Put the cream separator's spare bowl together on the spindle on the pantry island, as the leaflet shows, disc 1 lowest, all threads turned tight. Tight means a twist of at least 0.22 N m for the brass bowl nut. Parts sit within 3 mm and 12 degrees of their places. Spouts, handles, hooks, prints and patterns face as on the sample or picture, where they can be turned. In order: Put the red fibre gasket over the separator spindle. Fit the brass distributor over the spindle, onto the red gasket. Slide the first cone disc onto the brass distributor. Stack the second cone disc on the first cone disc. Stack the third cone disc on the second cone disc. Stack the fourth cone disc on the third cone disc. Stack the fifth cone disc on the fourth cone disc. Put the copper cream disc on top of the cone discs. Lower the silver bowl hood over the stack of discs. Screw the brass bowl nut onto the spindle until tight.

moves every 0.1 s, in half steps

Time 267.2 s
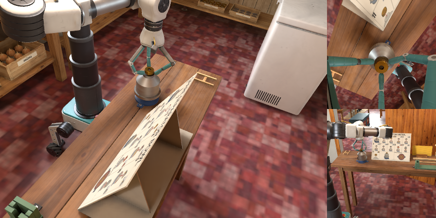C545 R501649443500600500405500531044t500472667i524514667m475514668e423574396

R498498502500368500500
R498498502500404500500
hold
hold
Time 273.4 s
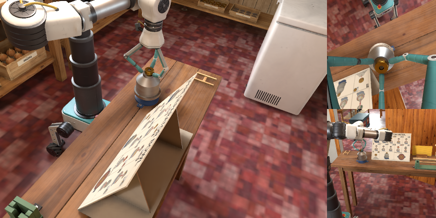C545 R501650443500600500596500529044t500471667i524514668m476515667e422580397

R499498504500364500500
R501498504500364500500
R499498504500364500500
R498498502500364500500e497482494
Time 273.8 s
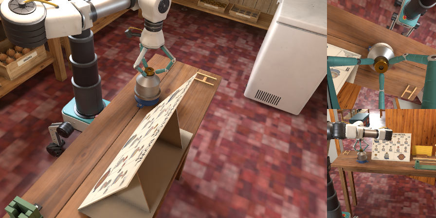C545 R501650444500600500546500589044t500471667i524514668m476515667e422579397

R498496502500364500500
R498496502500364500500
R498498502500366500500
R498498502500366498500
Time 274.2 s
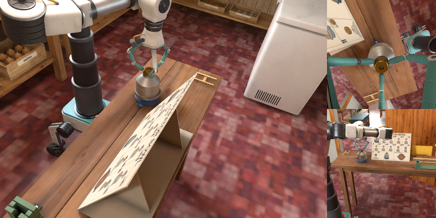C545 R501650443500600500470500595044t500471667i524514668m476515667e423576396

R498498502500366498500
R498496502500364498500e497484496
R498498502498364500500
R501498504500364500500
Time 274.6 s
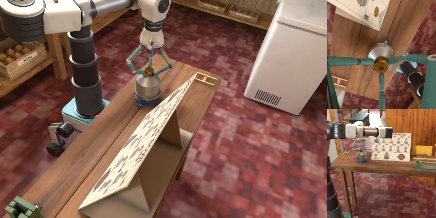C545 R501649443500600500411500546044t500471667i524514668m476515667e423574396

R499498504500364500500
R498496502500364500500
R498496502500372500500
R498498502500408500500
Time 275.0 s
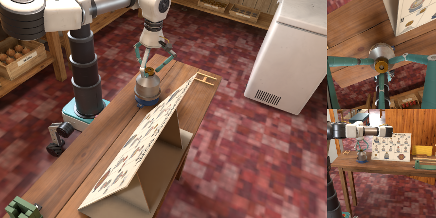C545 R501649443500600500402500479044t500471667i524514668m476515667e423573396

hold
hold
hold
hold
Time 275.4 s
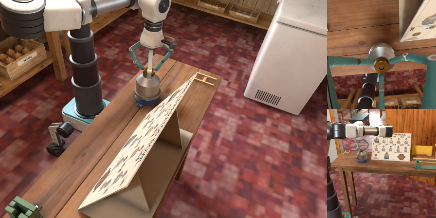C545 R501650443500600500413500450044t500471667i524514668m476515667e423572396

Rt500502500i497499500m502498500
Rt500508500i493496500m507496500
Rt500512500i490494500m510494500
Rt500502499i497498499m502499499
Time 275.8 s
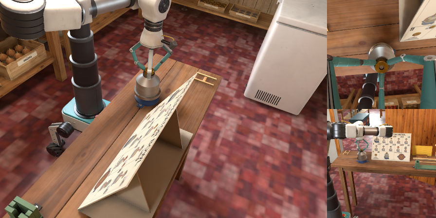C545 R501649443500600500413500451032t500478668i519511669m481511668e423572396

Rt500508494i489494493m510494494
Rt500517487i478487484m521488485
R499496504500506500500t500520487i475486483m524486484
R499496504500542500500m523487486e498492498
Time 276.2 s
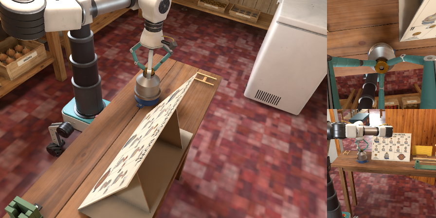C545 R501650443500600500413500451030t500480665i519511666m481511666e423573396

R499494504500586498500t500518489m524487485
R498494502500618498500i475485484
R498494502500630498500t500519489i475485483m525486484
R499494504500634500500i474484483
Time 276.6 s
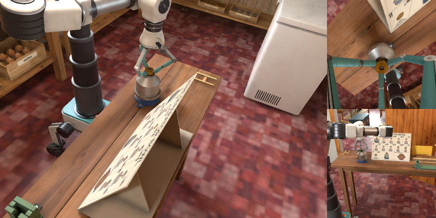C545 R501650443500600500401500515030t500480665i518511666m481511666e423573396

R499494504498634500500t500520488i474484482m526486483
R499494504498636500500m527486483
R499494504498634498500i473483481m527486482
R499494504500636498500
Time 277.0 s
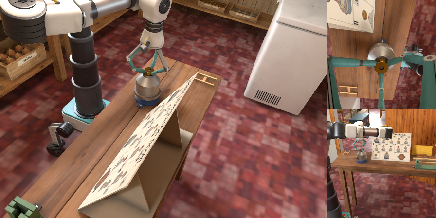C545 R501650443499600500433499574030t500480665i519511666m481511666e423575396

R499494504498634498500e494504499
R499494504498636500500
R499494504498634500500
R499494504498636500500
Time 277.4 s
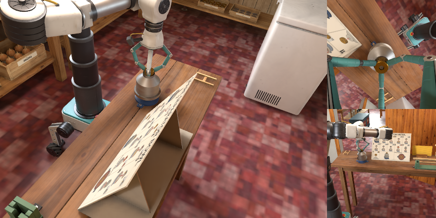C545 R501650443500600500505500600030t500480665i519511666m481510666e423577396

R499494504498634498500
R499494504498634500500
R499494504498634500500
R499494504500636500500
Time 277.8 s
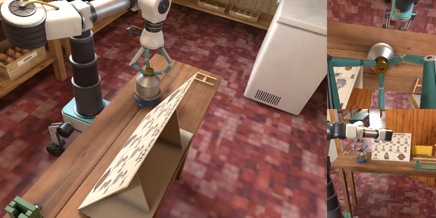C545 R501650443500600500580500560030t500480665i518511666m481510666e422580397

R499494504498636500500e494510501
R499494504498636500500
R499494504498634500500
R499494504500634500500
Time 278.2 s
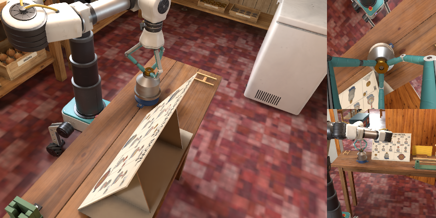C545 R501650443500600500599500486030t500480665i518511666m481511666e422582398

R499494504500634500500e494510501
R499494504500636500500
R501494504500628502500
R501494504500592500500i471485480m527486482
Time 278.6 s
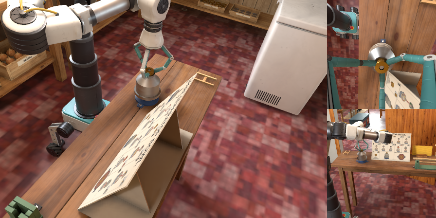C545 R501650443501600500562500422030t500480665i520509667m483514666e421584398

R501494504500550500500
Rt500520489i470488480m525481482
hold
R498494502500502502500t500519489i469490479m524479481
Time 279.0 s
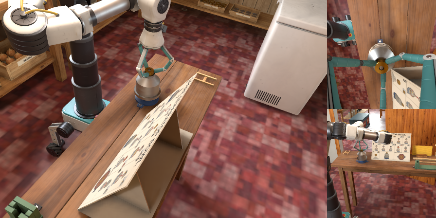C545 R501650443501600500551499414030t500480665i520507666m484515666e421585399

hold
Ri468492479m524478481
hold
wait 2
R498492502t500519490i468493480m523477481
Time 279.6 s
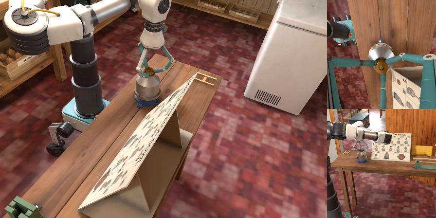C545 R501650443500600500551500414030t500480665i520507666m483515666e422585399

hold
hold
Rm523477480
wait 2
R496492503500530500500m523476479
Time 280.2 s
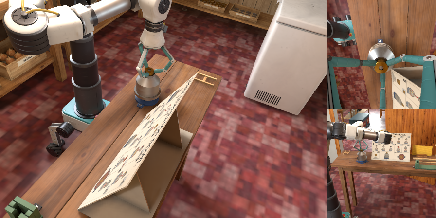C545 R501650443500600500551500414030t500479665i518510666m483514666e422585399

R496492503500560500500
R496494503500586500500
R496494503500588500500
R496494503500566500500e494500499
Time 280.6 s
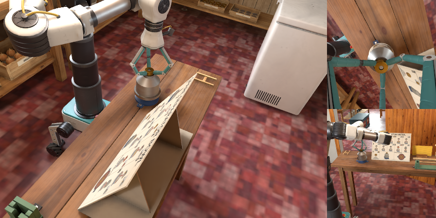C545 R501650443500600500510500400030t500479665i519509666m483514666e422587399

Ri469492480m522475479
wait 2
Ri468495480m521473479
hold
R496494503t500510495i484495492m514487491
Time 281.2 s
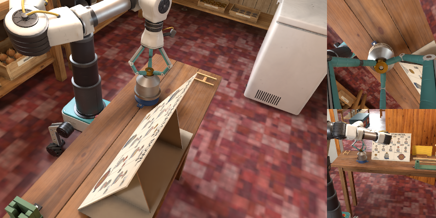C545 R501650443500600500501500400030t500479665i519508666m483515666e422587399

R496492503t500500499i500500501m501500500
Rt500499500m499500500
R498492502t500499500i501501500m498501500
R498494502t500498500i501501499m498501500
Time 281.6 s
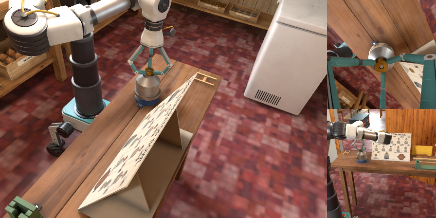C545 R501649443500600500500500400034t500477666i521509667m482516666e422586399

R498494502t500498500i502501499m498501500
R498482502t500494502i505505500m494501501
R499460504m494500501
R499430504t500497501i502504501m495499501
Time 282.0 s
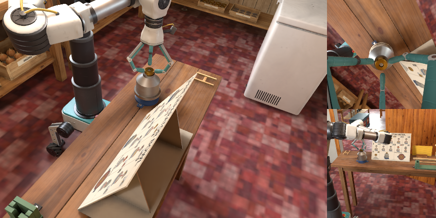C545 R501647443500600500499500400045t500471668i525513667m477517667e422586399

R499400504
R499394504i500501500m498499500e511440484
R499408504e509438484
R498438502e506450489
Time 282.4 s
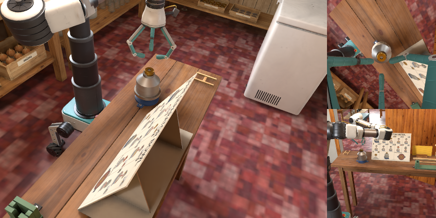C545 R501631443500600500499500400047t500471667i526514667m474515668e424577397

R498466502e499476494
hold
hold
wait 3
R499500504
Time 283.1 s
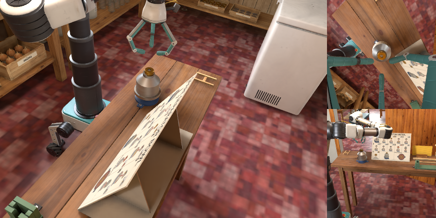C545 R501627443500600500499500400047t500471667i526514667m474515667e425574397

hold
R501500504
hold
hold
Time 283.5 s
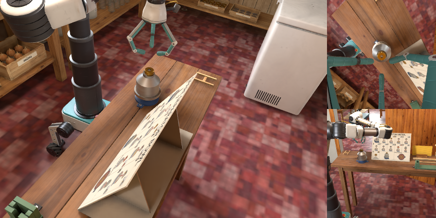C545 R501627444500600500499500400047t500471667i526514667m474515667e425575397

R498498502
hold
hold
hold
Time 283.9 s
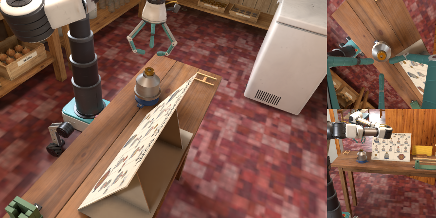C545 R501627443500600500499500400047t500471667i526514667m474515667e425575397

hold
hold
hold
hold
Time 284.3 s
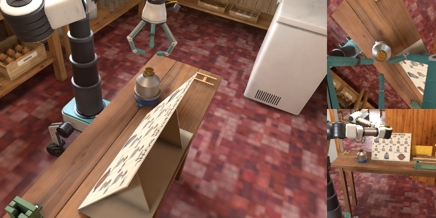C545 R501627443500600500499500400047t500471667i526514667m474515667e425575397

done
